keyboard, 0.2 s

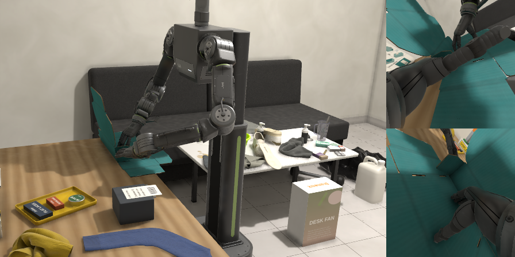R -247 706 1862, -4 100 -2, -58 -4 -81, 81, tips 13 -12 102, 18 89 104, 4 90 105, -11 90 102, -24 88 86. L -208 698 1667, 1 93 36, 72 24 -65, 81, tips 102 -1 27, 17 -115 88, 0 -129 84, -15 -121 82, -32 -104 71. Base. Camera 1499, 1 31 95, 100 -3 0

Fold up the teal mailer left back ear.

R> x6 thumb 0 2 1 L> d18 r5 s33 k3 q3 j3 index 4 -5 -7 middle 1 1 2
